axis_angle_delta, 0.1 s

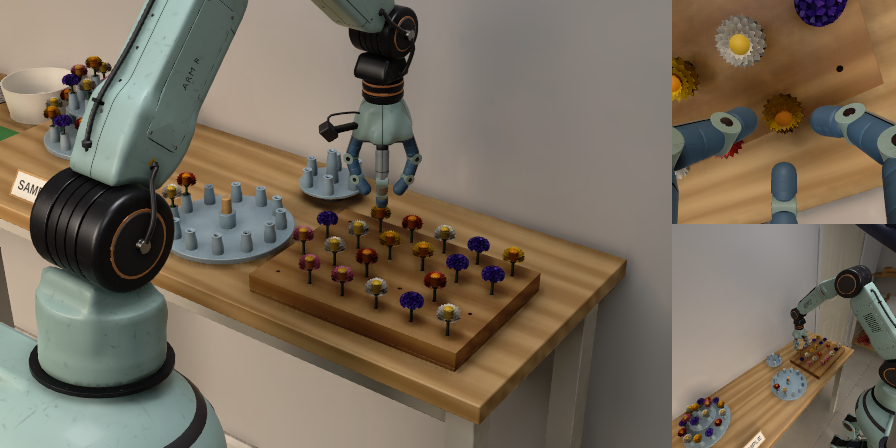R 493 -23 949, 0 -1 -100, 83 55 0, 39, tips 0 -28 146, 24 14 147, -24 14 147. Base. Camera -748 -852 1713, 70 52 -48, 59 -81 -1

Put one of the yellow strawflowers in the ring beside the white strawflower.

position: -0.1 0.1 -1.6; thumb: 0.0 -0.1 0.0; index: 0.1 0.0 0.0; middle: 0.0 0.0 0.0
base: 0.0 0.0 0.0
